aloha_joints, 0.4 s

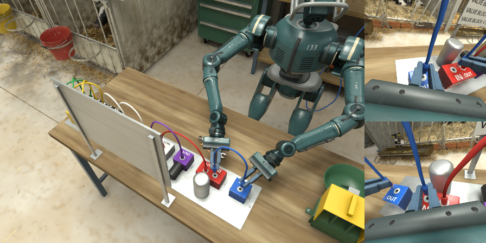R joints 83 21 -98 60 -140 17 54, 753 -70 934, 83 39 -40, 43 -90 0, 14. L joints 81 20 -97 60 -143 17 56, 753 62 933, 83 -40 -39, -43 -90 0, 14. Torso joints 351. Base. Camera 1263 180 1889, -51 -40 -76, -55 83 -6
[1.422, 0.357, -1.690, 1.048, -2.502, 0.302, 0.972, 0.13, 1.442, 0.372, -1.715, 1.056, -2.445, 0.300, 0.937, 0.12, 0.351, 0.000, 0.000, 0.000]

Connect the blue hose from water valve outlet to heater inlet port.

[1.423, 0.342, -1.698, 1.020, -2.487, 0.290, 0.962, 0.00, 1.442, 0.359, -1.720, 1.034, -2.434, 0.292, 0.929, 0.00, 0.351, 0.000, 0.000, 0.000]
